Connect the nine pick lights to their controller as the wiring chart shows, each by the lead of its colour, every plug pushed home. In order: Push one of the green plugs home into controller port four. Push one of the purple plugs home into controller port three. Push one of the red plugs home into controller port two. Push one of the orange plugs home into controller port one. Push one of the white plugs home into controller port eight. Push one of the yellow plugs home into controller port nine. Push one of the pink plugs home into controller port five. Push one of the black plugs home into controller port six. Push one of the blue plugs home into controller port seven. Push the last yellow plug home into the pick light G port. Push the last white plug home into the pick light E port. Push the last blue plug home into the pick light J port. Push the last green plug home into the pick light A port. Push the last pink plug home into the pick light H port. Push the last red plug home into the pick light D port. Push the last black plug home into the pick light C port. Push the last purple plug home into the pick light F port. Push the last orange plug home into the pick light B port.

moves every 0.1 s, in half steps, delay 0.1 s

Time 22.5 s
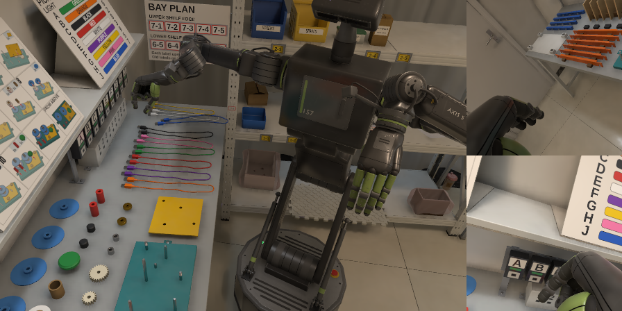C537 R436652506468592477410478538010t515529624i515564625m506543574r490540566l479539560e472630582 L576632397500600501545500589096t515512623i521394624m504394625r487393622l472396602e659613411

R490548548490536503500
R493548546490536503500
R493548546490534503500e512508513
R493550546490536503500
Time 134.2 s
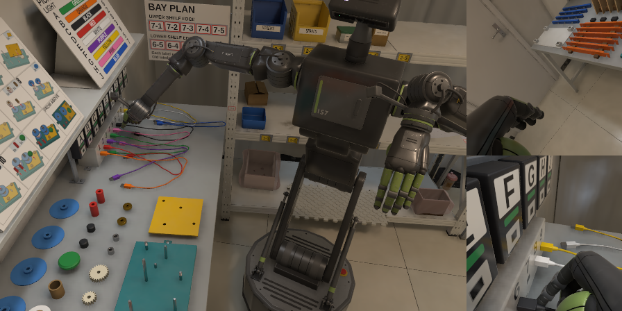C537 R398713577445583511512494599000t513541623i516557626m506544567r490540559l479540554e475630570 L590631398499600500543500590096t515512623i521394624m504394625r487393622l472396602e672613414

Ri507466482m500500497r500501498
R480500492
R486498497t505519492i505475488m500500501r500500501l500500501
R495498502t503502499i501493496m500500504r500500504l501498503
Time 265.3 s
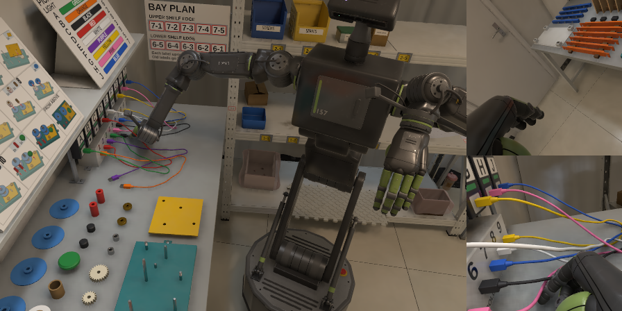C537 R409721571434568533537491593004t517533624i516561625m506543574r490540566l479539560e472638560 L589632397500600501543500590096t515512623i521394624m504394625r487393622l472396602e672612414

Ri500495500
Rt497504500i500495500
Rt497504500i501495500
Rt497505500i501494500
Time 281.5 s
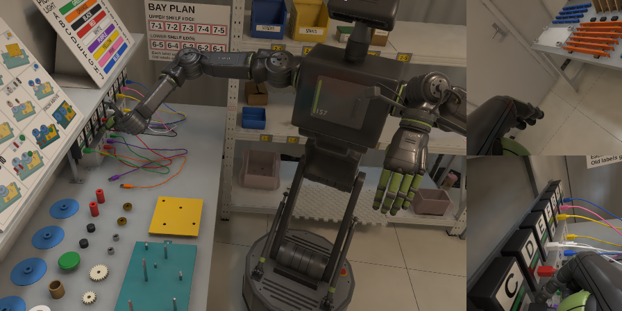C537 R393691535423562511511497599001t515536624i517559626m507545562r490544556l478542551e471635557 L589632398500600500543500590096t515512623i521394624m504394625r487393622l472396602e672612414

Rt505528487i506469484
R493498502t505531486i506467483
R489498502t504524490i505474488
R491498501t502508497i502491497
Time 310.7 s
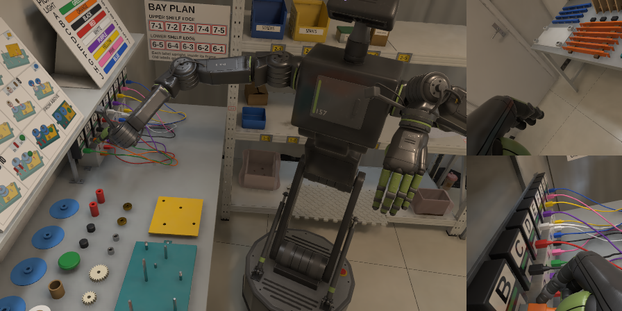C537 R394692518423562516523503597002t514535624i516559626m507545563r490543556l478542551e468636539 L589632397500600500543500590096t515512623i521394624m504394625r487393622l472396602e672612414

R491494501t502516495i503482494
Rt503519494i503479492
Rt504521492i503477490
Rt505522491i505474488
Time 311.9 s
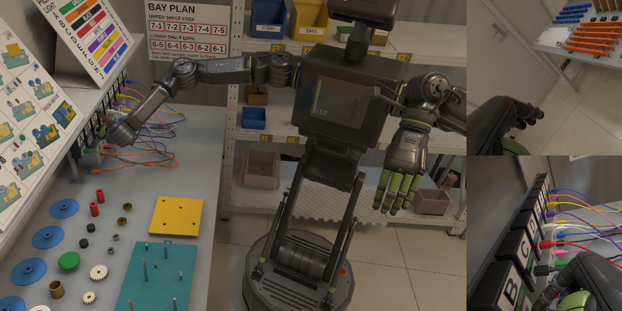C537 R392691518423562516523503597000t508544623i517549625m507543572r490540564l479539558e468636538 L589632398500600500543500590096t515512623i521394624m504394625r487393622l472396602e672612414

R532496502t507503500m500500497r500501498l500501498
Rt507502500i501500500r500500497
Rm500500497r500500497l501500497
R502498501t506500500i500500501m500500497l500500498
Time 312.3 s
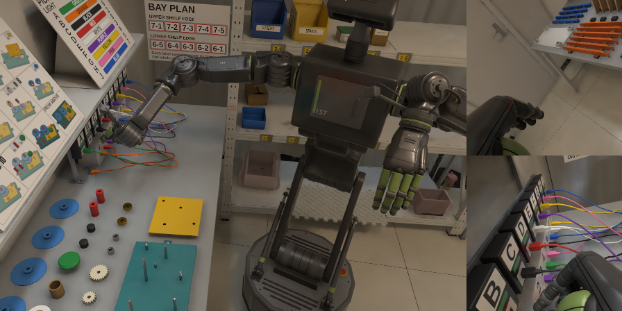C537 R397691518423562516523503597000t508545623i518549624m507544571r490541563l479540557e468635542 L589632398500600500543500590096t515512623i521394624m504394625r487393622l472396602e672612414

R517502507503492499500r500501498
R538508513506480496500i500501500l500501499
R547520518509472495500
R547536516509466495500t505499501i500503501r500500501l501500500
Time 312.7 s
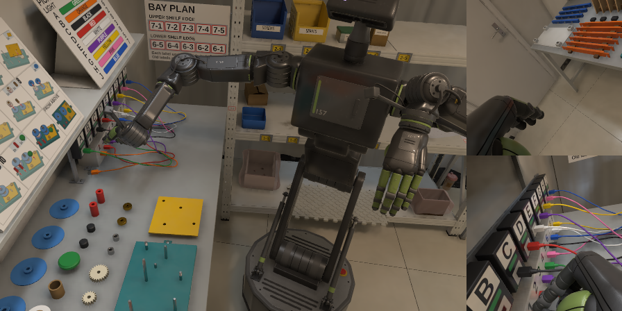C537 R401693519423563512516500599000t509544623i518548625m507544569r490541561l478540555e469634547 L589632397500600501543500590096t515512623i521394624m504394625r487393622l472396602e672612414

R532548506509464495500i500504501m500500502r500499502l501499502
R513554499511466494500t505499500m500500503r500499503
R496554488509476495500t505502499i501500500
R483550478506490496500m500500499r500500499l500501500
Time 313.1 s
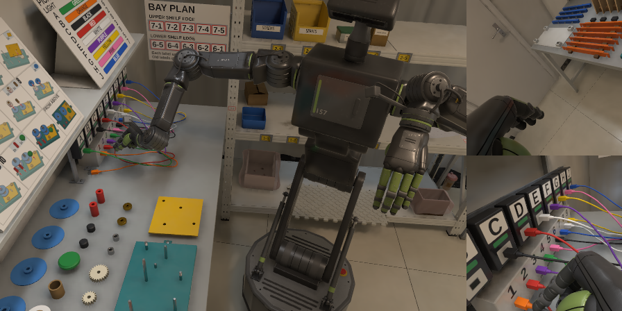C537 R407703520425566497490493599000t509543623i519549625m507544570r490540563l479539557e470635554 L589631398500600500543500590096t515512623i521394624m504394625r487393622l472396602e672612414

R474538473503506497500r500501498l500501499
R469528469501518498500t504501500m500500498l500501498
R467520468500522500500t504503500i500499499l500500499
R470516471499520502500t505513496i501488495m500500499r500500499l500500499
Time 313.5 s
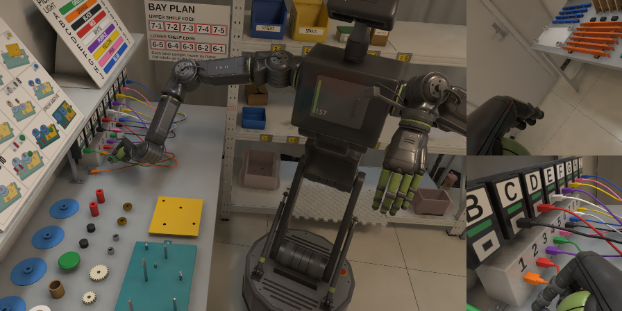C537 R401713515427568501492490599000t509544622i519548625m507544569r490541562l479540556e469641542 L589632397500600500543500590096t515512623i521394624m504394625r487393622l472396602e672612414

R481508482499512502500t507523491i503479489m500500498r500501498l500500498
Rt507523490i501479489m500500497r500500497
Ri501486492m500500497r500500497l500501498
Rt508517493i504486492m500500497r499501497l500501498
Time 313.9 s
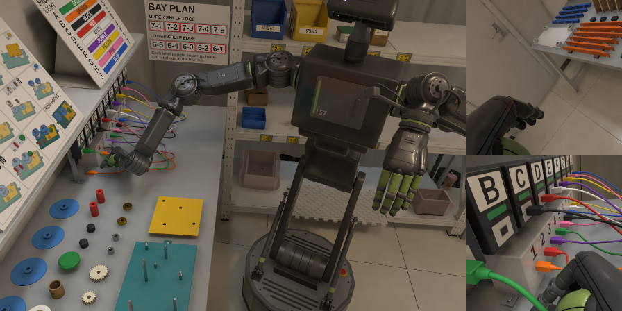C537 R397716511427567508501490600000t509553620i519540621m507544568r490542560l479540554e470646531 L589632397500600501543500590096t515512623i521394624m504394625r487393622l472396602e672612414

Ri503486492m500500497l500501498
Ri503485491m500500497r500501498
R499498497t509515494i503488493m500500498r500500499
R493502497501500498500t508501499i500501499m500499501r500499502l500500501
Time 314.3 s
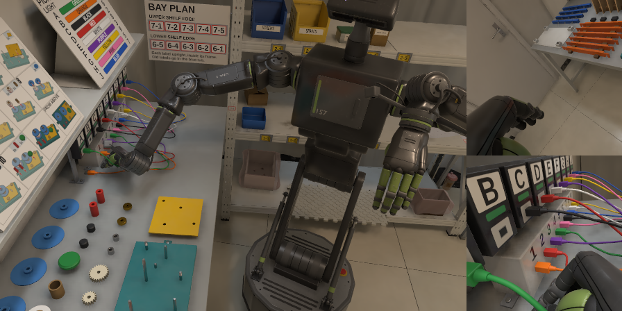C537 R397716511426567507501490600000t508552621i519540621m506546566r490542557l478542552e470646531 L589632398500600500543500590096t515512623i521394624m504394625r487393622l472396602e672612414

R486504497499498497500t506484503i497517504m500498506r500498507l500499504
R484504496499498497500t505480503i496525504m500499505r500500507l501498505
R486504497501498498500t505478504i497523505m500501504r500499506
R486504497501498498500t506478505i497520505m500499504l500500502
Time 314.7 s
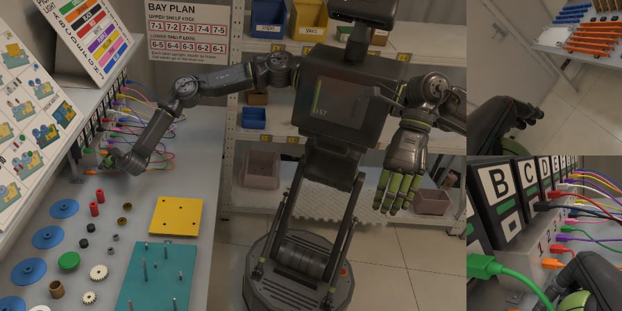C537 R394717510428569507500491600000t508547620i518545621m506544571r490541562l478540555e471648528 L589632398500600500543500590096t515512623i521394624m504394625r487393622l472396602e672612414

R488502497499498497500t506486502m500500502r500500502l500500502
Rt505491501m500499501r500500501
Rm500500501
Rt502499501l500500501
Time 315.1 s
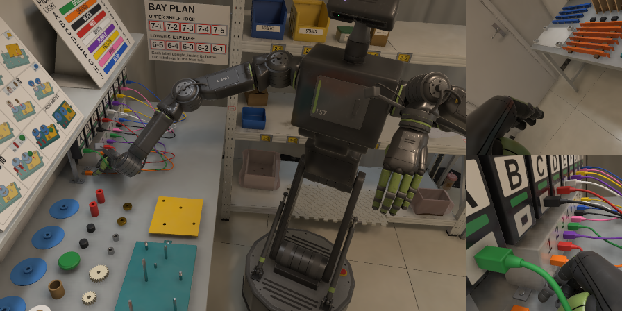C537 R391718509429570506499491600016t517524625i515565626m506544574r490540566l478540558e472649526 L589632397500600500543500590096t515512623i521394624m504394625r487393622l472396602e672612414

Rt500501500
R502500501t498507500i500497500l501499501
R501508498502502501500t497508499
R499514497501504503500t498507500
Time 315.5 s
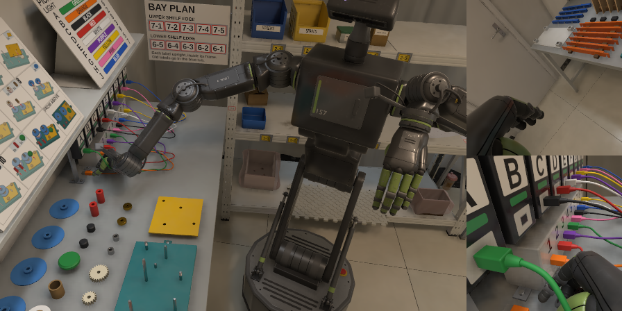C537 R391719509429570506499491600013t517526625i515563626m506544575r490540566l479539559e472649526 L589632398500600500543500590096t515512623i521394624m504394625r487393622l472396602e672612414

R500516496t499503499i500496499m500500499
R501512498499502502500t500507498i501491498m500500498r500500498l500500499
Rt498501500i500501500m500499500r500500501l500500501
Ri500503501r500500501l500500501
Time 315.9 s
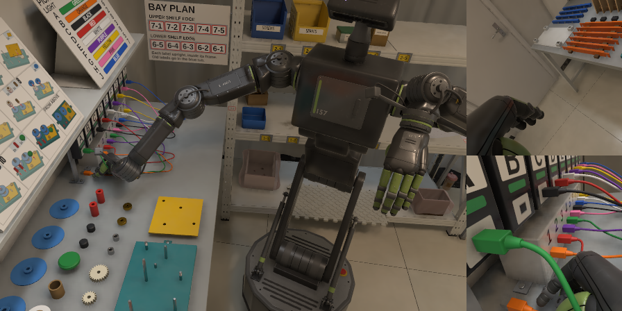C537 R390722508428569507501491600002t518534623i516556625m506544573r490540565l479539559e474653521 L589632397500600501543500590096t515512623i521394624m504394625r487393622l472396602e672612414

R501502503t496498501m500500501r500500501
Rt496503500i500496500
Rt497503500i500494500
Rt497504500i501494500
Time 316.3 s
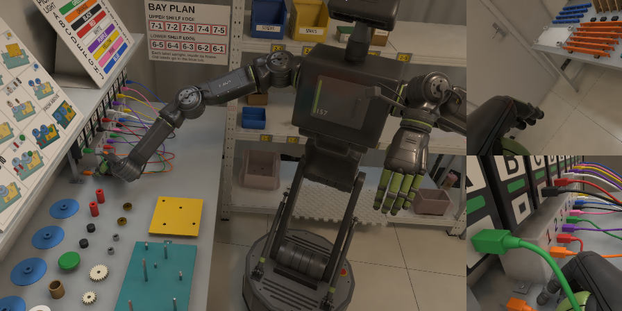C537 R390722508428569507501491600001t518535624i516558626m506544574r490540566l479539560e474653520 L589632397500600500543500590096t515512623i521394624m504394625r487393622l472396602e672612414

Rt497504500i501494500
Ri501494499
Rt496504500i500494498
Rt496504500i500494498
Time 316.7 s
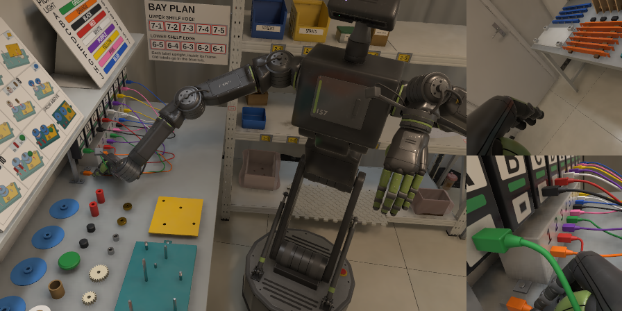C537 R390722508428569507501491600000t519538625i517552626m506544574r490540566l479539560e474653520 L589632397500600501543500590096t515512623i521394624m504394625r487393622l472396602e672612414

Rt496505500i501495499
Rt496507499
Rt496508499
Rt496506498i500498499
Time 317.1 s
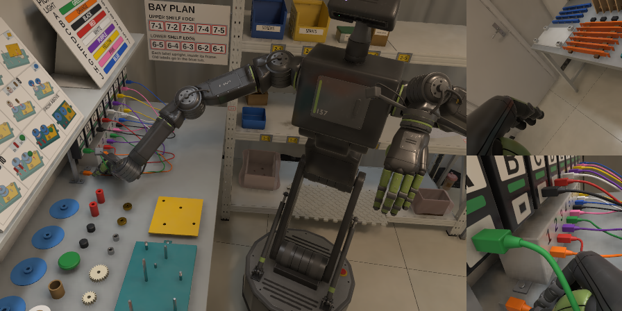C537 R390722508428569507501491600000t519539626i517551626m506544574r490540566l479539560e474653520 L589632397500600501543500590096t515512623i521394624m504394625r487393622l472396602e672612414

Rt497509497i501493498m500500499r500500499l500500499
Rt497514495i502488496m500500497r500500497l500500497
Rt497517495i502487495l501500497
Rm500500497r500500497l501501497
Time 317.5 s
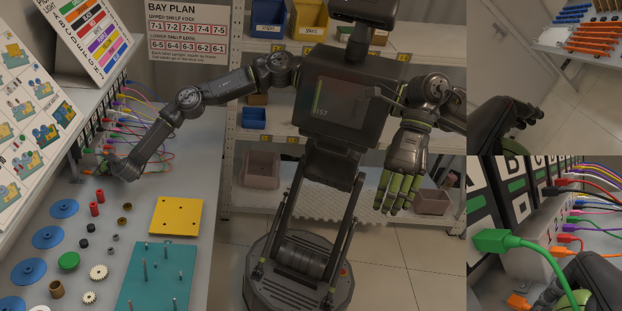C537 R390722508428569507501491600000t519540626i517550625m506544572r490540564l479539558e474653520 L589632397500600501543500590096t515512623i521394624m504394625r487393622l472396602e672612414

Rm500500497r500500497l501501497
Rt497516494m500500497r500500497
Rt497517494i502486494m500500497r500500497l500500498
R507502505m500500497r500500497l500500498
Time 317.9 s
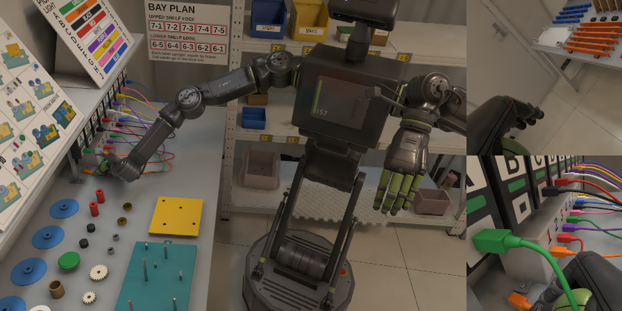C537 R390722508428569507501491600000t519541626i517550625m506544569r490540561l479540555e474653520 L589632397500600501543500590096t515512623i521394624m504394625r487393622l472396602e672612414

R517502505502498501500i503485494m500500497l500500498
R528500505502494501500m500500497r500501498l500501498
R539500505501494498500m500500497r500501498
R543498506500492500500m500501498
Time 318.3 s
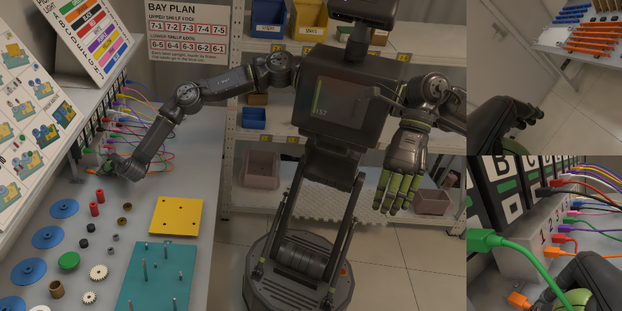C537 R394722509427568506499490600000t520542626i517551626m507544565r490540558l479540552e472651525 L589632397500600501543500590096t515512623i521394624m504394625r487393622l472396602e672612414

R545500507500490500500m500501498r499501499l500501499
R548500510500492500500
R549500511502492501500r500501499
R548500510502490501500r500502499
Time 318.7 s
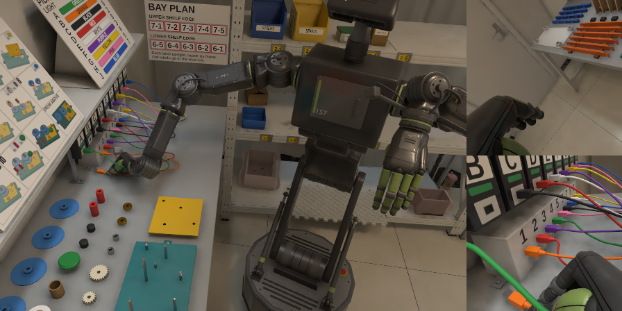C537 R403722510427568501493491599000t520542626i517551626m507545562r490541557l478542551e470647533 L589632398500600500543500590096t515512623i521394624m504394625r487393622l472396602e672612414

R541500510500492500500
R533500509500494500500
hold
R507500503
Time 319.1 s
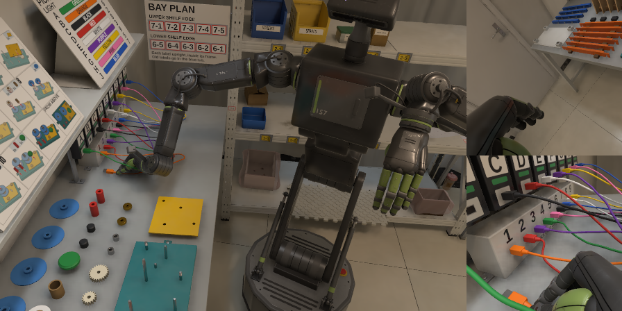C537 R411722511426567497487490599000t520542626i517551626m507545562r490543556l478542551e470645539 L589632398500600500543500590096t515512623i521394624m504394625r487393622l472396602e672612414

hold
hold
R504496501t497513496i502486495m500500501
R504494501t496504498i501496498m500499505r500500503l500499501
R503490499t496492499i499511501m500499509r500496505l501498506
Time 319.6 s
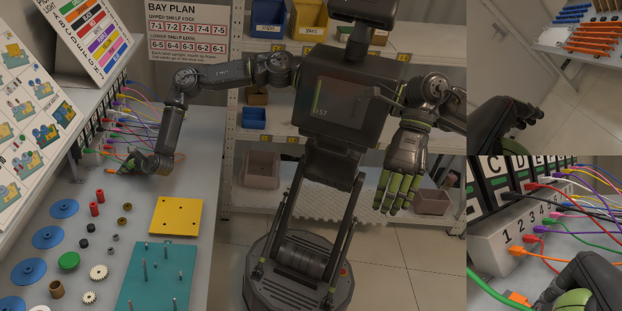C537 R411722511426568497487490599000t519541626i517551625m507545563r490543556l478542551e470645540 L589632397500600501543500590096t515512623i521394624m504394625r487393622l472396602e672612414

R502488501t497491499i498516501m500501508r500497508l501497506
R495492502499502502500t497487499i498513500m500500506l500499506
R486496503499506502500t499492499i499505499m500500502r500500504
R482498502499508502500m500499501l500500502
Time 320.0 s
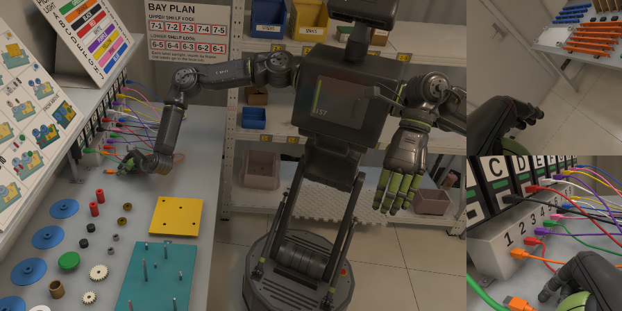C537 R410721511426567498488490599008t515531625i515565626m507544573r490540564l478539558e470644540 L589632398500600500543500590096t515512623i521394624m504394625r487393622l472396602e672612414

R480500501500506504500t500499500m500499501
R481500503500506504500r500500501
R484500502499506502500
R487504501
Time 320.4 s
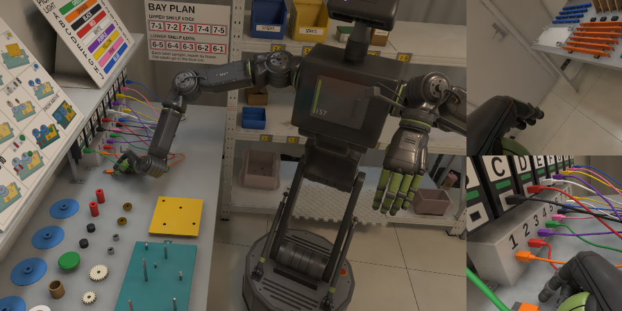C537 R405721512425566502494490599010t516529624i515564625m507543574r490540566l478539559e470646537 L589632397500600500543500590096t515512623i521394624m504394625r487393622l472396602e672612414

R489508502
R493508502
R497508501t496498500
Rt495497501
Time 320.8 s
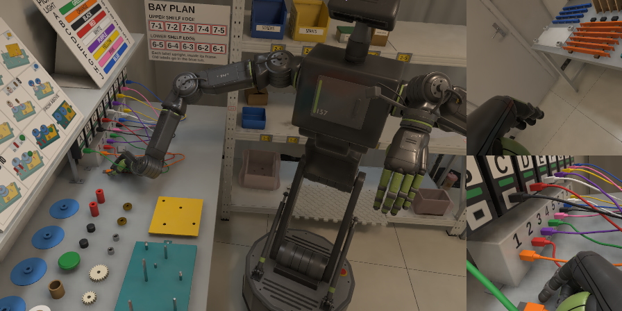C537 R403722512424565502495491599008t518531624i515564625m507543574r490540566l478539559e470648535 L589632397499600500543500590096t515512623i521394624m504394625r487393622l472396602e672612414

Rt494496501
Rt493496501
Rt493495501
Rt494501500i500496500
R499506502t496503500
R499504502i500496500
Rt496503500i500496500
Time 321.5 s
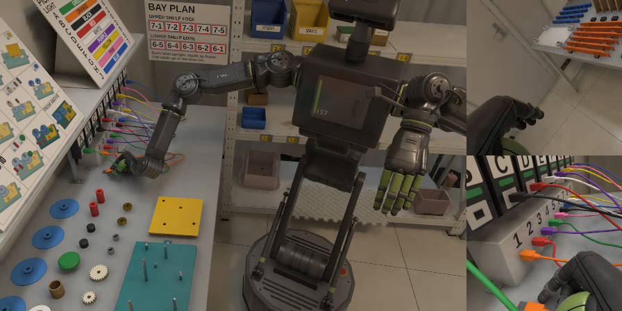C537 R403722512424565502495491599005t519532624i515562625m507543574r490540566l478539559e470648535 L589632397499600501543500590096t515512623i521394624m504394625r487393622l472396602e672612414

Rt496503500i500495500
Rt497504499i501494498
Rt498516495i503483494m500500497r500501498l501501498
Rt499526490i505475489r500500497
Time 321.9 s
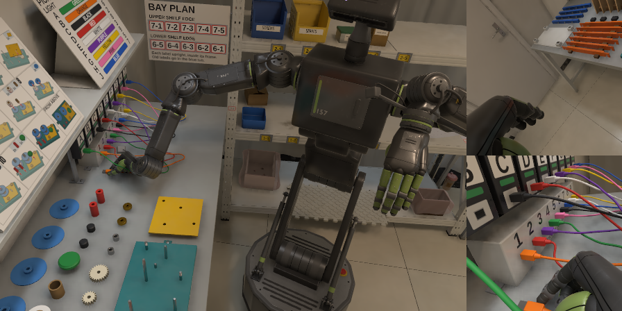C537 R403722512424565502495491599002t519534625i516559626m507543574r490540566l478539559e470648535 L589632397500600501543500590096t515512623i521394624m504394625r487393622l472396602e672612414

R503500503t499527489i505474488m500500497r500500497l501500497
R503498503m500500497r500500497l500500498
Rm500500497r500500497l500500498
Rm500500497r500500497l500500498
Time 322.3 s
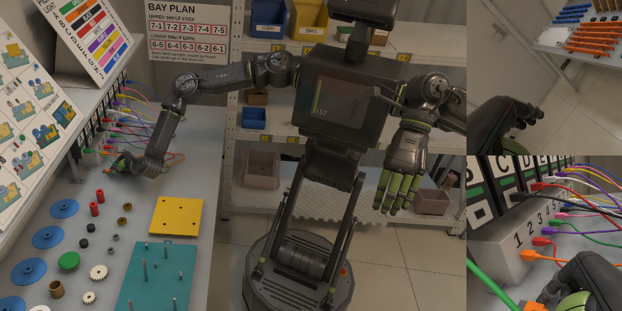C537 R403722512425566502494491599000t519535624i516558625m507543570r490540562l479539556e470647535 L589632397500600501543500590096t515512623i521394624m504394625r487393622l472396602e672612414

Rm500500497r500500497l500501498
Rt499523491i504477490m500500497l500501498
Rt499520492i504480492m500500497r500501497l500501498
Rt499523491i504477490m500500497l500501498
Rt499526489i501474488m500501498l500501498
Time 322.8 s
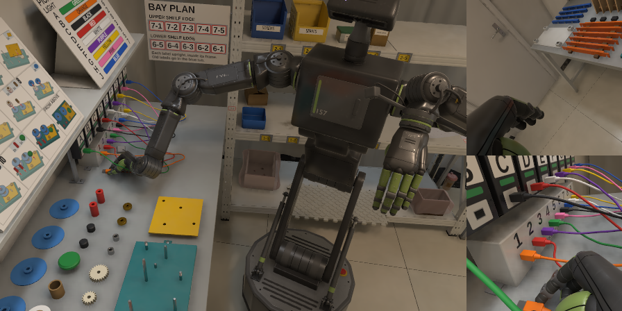C537 R403722512425566502495491599001t519535624i520558626m507544565r490540558l479541553e470647535 L589632397500600500543500590096t515512623i521394624m504394625r487393622l472396602e672612414

Rt500527489i501473487m500501498r500501499
hold
R506486507500502500500r499502499
R513466516499504502500
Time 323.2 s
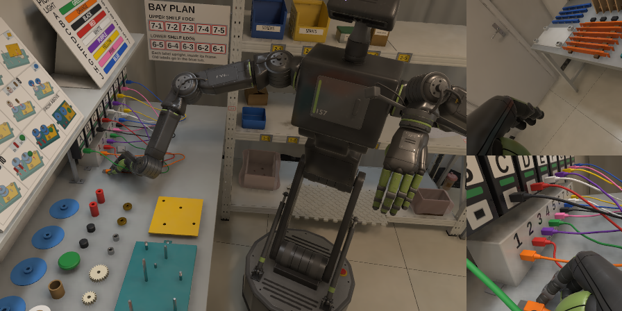C537 R403722512425566502495491599001t519535624i516558625m507545563r490541557l478542551e470647535 L589632397500600500543500590096t515512623i521394624m504394625r487393622l472396602e672612414

R517442524499504504500t499521492i504479491
R518426526497504503500t498517494i503483494
R515414521497506503500t499519493i504480492
R511406515497508503500t500522491i504477490
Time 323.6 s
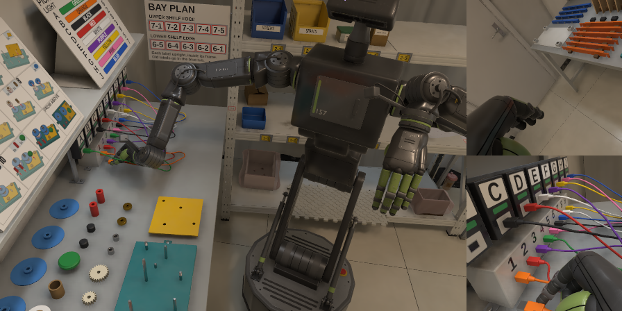C537 R406711516424565503498492600001t518535624i516558626m507545563r490543556l478542551e469641544 L589632398500600501543500590096t515512623i521394624m504394625r487393622l472396602e672612414

R499410508499508504500t501524490i503474488
R478428502499506504500t503527489i501472487
R465458497
R464486499499502502500t503520492i503478491e497494481
